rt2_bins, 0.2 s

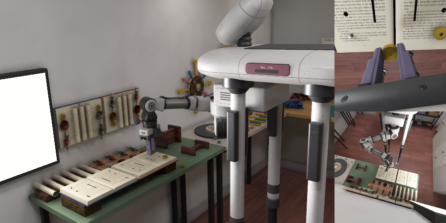R 625 39 139, 0 -1 -100, 19 -98 1, 23. Base. Camera -456 1153 723, 64 -73 -25, -76 -65 -5

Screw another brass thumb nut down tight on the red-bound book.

0 131 158 124 129 128 204 255 128 128 128
